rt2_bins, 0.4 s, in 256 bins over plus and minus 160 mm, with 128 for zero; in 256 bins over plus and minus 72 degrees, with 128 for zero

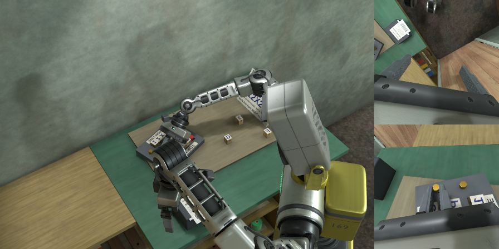R 555 -222 67, 34 69 -64, 90 -44 0, 14. L 372 233 448, 0 0 -100, 0 100 0, 110. Base. Camera 160 836 1453, 18 -65 -74, -97 -23 -4

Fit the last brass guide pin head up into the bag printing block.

0 128 128 120 128 128 128 254 128 128 128 128 128 128 0 128 128 128
